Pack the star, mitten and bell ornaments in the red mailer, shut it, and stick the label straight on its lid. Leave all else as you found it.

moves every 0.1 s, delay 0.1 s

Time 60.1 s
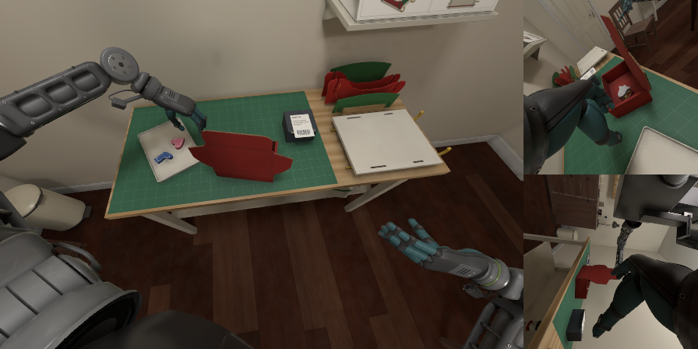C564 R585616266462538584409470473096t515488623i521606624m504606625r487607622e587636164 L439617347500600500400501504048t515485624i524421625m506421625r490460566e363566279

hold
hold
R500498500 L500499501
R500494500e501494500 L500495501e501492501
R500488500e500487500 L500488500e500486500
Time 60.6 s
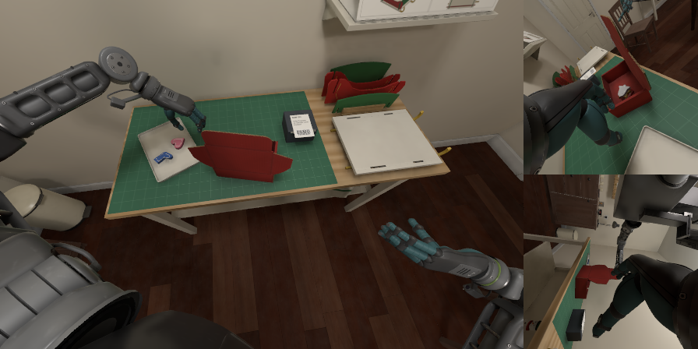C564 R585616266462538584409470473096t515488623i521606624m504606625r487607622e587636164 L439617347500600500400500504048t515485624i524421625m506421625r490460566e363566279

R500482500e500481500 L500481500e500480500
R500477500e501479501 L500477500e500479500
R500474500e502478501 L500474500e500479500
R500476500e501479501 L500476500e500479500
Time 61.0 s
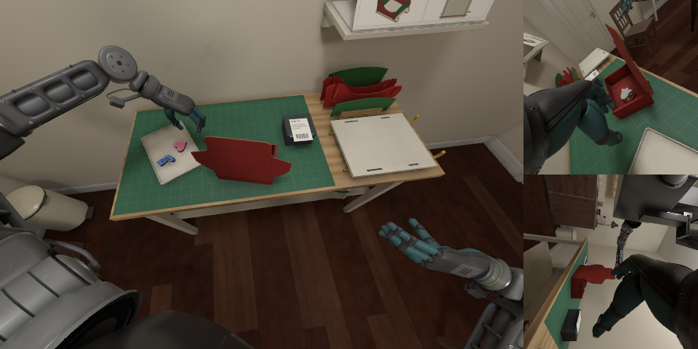C564 R585615266462538584409470472096t515488623i521606624m504606625r487607622e588636164 L439616347500600500400500504048t515485624i524421625m506421625r490460566e363565279

R500479500e500479500 L500479500e500479500
R500480500e500479500 L500480500e500479500
R500480500e500479500 L500480500e500479500
R500480500e500479500 L500479500e500480500
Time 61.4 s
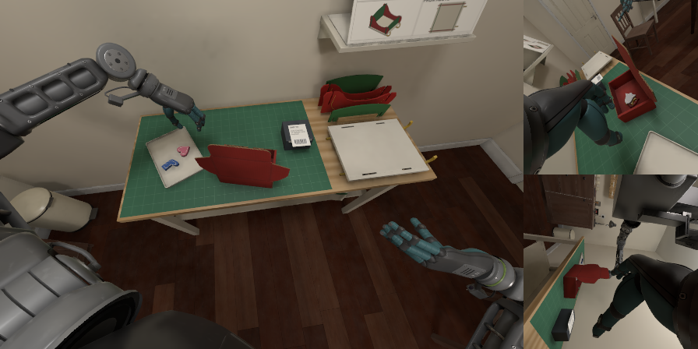C564 R585614266462538584409470473096t515488623i521606624m504606625r487607622e588635164 L439615347500600500400500504048t515485624i524421625m506421625r490460566e363565279

R500479500e500479500 L500479500e500479500
R500479500e500479500 L500480500e500479500
R500479500e500479501 L500479500e500479500
R500479500e500479500 L500478500e500479500
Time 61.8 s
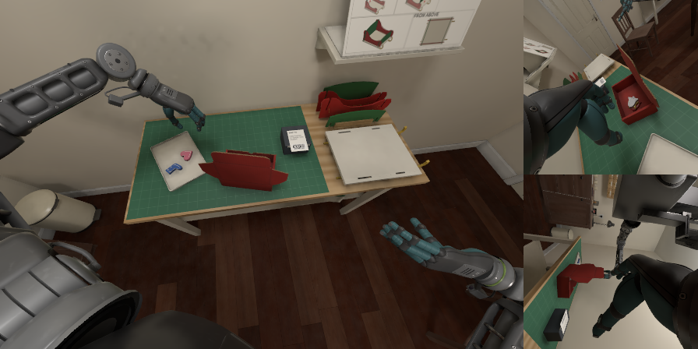C564 R585614266462538584409470473096t515488623i521606624m504606625r487607622e588635164 L439615347500600500400500504048t515485624i524421625m506421625r490460566e363565279

R500480500e500479500 L500479500e500479500
R500480500e500479500 L500480500e500479500
R500481500e499479500 L500481500e500479500
R500484500e498480499 L500484500e500479500
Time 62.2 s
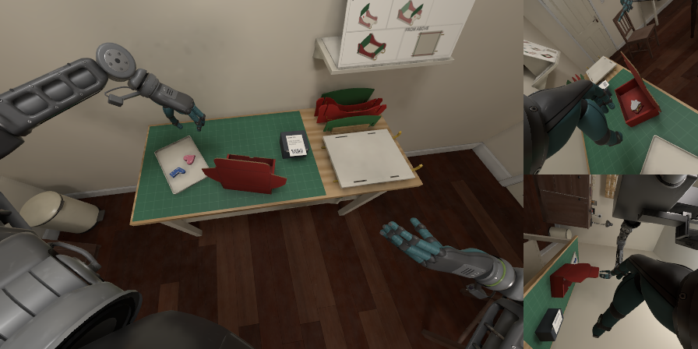C564 R585614266462538584409470473096t515488623i521606624m504606625r487607622e588635164 L439615347500600500400500504048t515485624i524421625m506421625r490460566e363565279

R500490500e498486499 L500490500e500485500
hold
hold
hold
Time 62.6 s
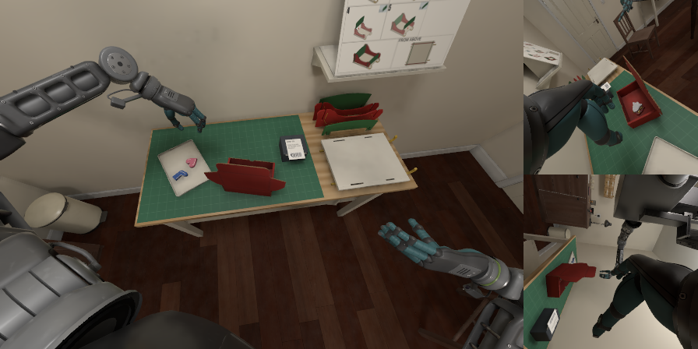C564 R585616266462538584409470473096t515488623i521606624m504606625r487607622e587636164 L439617347500600500400500504048t515485624i524421625m506421625r490460566e363566279

hold
hold
R500499501 B501500502
B501500511
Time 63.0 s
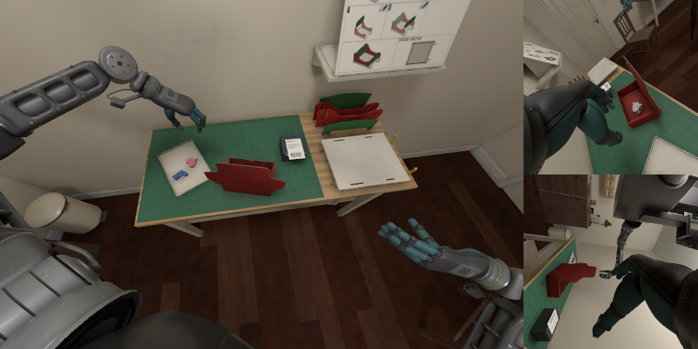C564 R585616266462538584409470473096t515488623i521606624m504606625r487607622e587636164 L439617347500600500400500504048t515485624i524421625m506421625r490460566e363565279

R500500501 B500500525
B500500541
B500500555
B500500565
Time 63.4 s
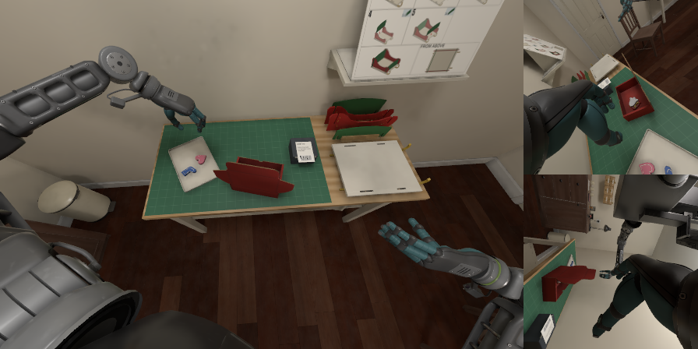C564 R585616266462538584409470473096t515488623i521606624m504606625r487607622e587636162 L439617347500600500400500504048t515485624i524421625m506421625r490460566e365565282

B500500570
L500500500 B500499571
B500499568
B501500562
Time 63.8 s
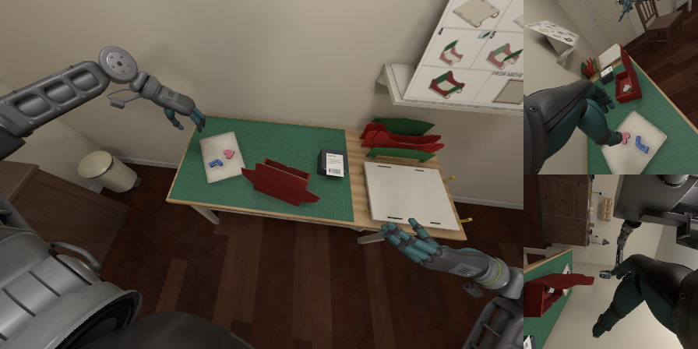C564 R585616267462538584409470472096t515488623i521606624m504606625r487607622e586636161 L439616347500600500400500504048t515485624i524421625m506421625r490460566e365566282

B500500552
B499499538
B500500522
hold
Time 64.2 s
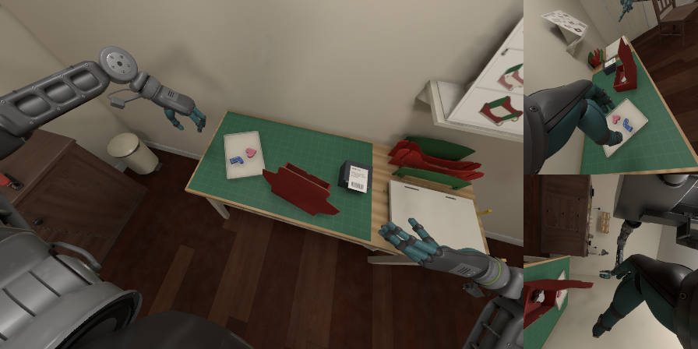C564 R585616266462538584409469472096t515488623i521606624m504606625r487607622e587636163 L439617347500600500400500504048t515485624i524421625m506421625r490460566e364566280

hold
hold
hold
hold
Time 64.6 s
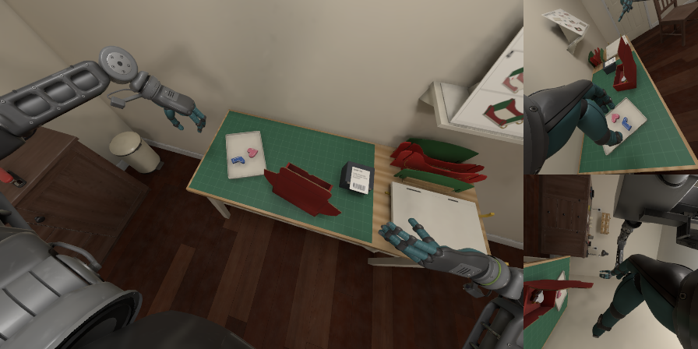C564 R585616266462538584409470473096t515488623i521606624m504606625r487607622e587636164 L439617347500600500400500504048t515485624i524421625m506421625r490460566e363565279

hold
hold
hold
hold
Ri501500500m501500500r500484501
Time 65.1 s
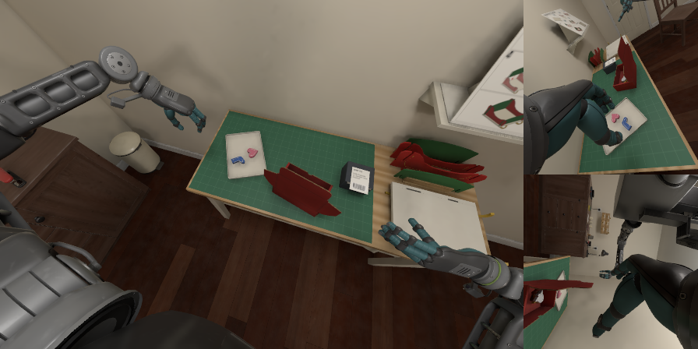C564 R585616266462538584409470473096t515488623i521606624m504606625r487607622e587636164 L439617347500600500400500504048t515485624i524421625m506421625r490460566e363565279

Ri502500500r500456492
Ri502500500m502500500r502438465
Rr503453448
Rr502479458
